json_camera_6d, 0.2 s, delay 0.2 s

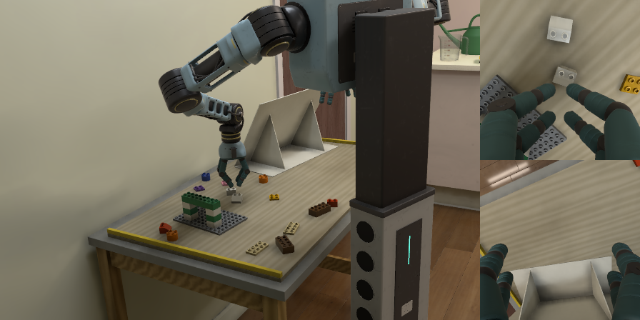R 342 -219 1861, 7 94 32, -79 25 -55, 112, tips 19 -66 131, 19 66 131, -19 66 131, -19 -66 131. L -19 67 1717, 6 94 32, 98 -11 13, 11, tips 19 14 131, 19 -13 130, -19 -13 131, -19 13 131. Base. Camera 1465, -7 -94 -32
{"right": {"position": [0.342, -0.219, 1.861], "rotation": [0.603, 0.217, -0.768, -0.795, 0.247, -0.554], "gripper": 0.112, "thumb": [0.019, -0.066, 0.131], "index": [0.019, 0.066, 0.131], "middle": [-0.019, 0.066, 0.131], "ring": [-0.019, -0.066, 0.131]}, "left": {"position": [-0.019, 0.067, 1.717], "rotation": [-0.161, -0.308, 0.938, 0.985, -0.111, 0.132], "gripper": 0.011, "thumb": [0.019, 0.014, 0.131], "index": [0.019, -0.013, 0.130], "middle": [-0.019, -0.013, 0.131], "ring": [-0.019, 0.013, 0.131]}, "base": [0.000, 0.000, 0.000]}

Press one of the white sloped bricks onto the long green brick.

{"right": {"position": [0.343, -0.218, 1.861], "rotation": [0.603, 0.217, -0.768, -0.795, 0.246, -0.554], "gripper": 0.112, "thumb": [0.019, -0.066, 0.131], "index": [0.019, 0.066, 0.131], "middle": [-0.019, 0.066, 0.131], "ring": [-0.019, -0.066, 0.131]}, "left": {"position": [-0.016, 0.078, 1.723], "rotation": [0.137, -0.333, 0.933, 0.988, -0.017, -0.151], "gripper": 0.018, "thumb": [0.019, 0.018, 0.131], "index": [0.019, -0.017, 0.131], "middle": [-0.019, -0.017, 0.131], "ring": [-0.019, 0.018, 0.131]}, "base": [0.000, 0.000, 0.000]}
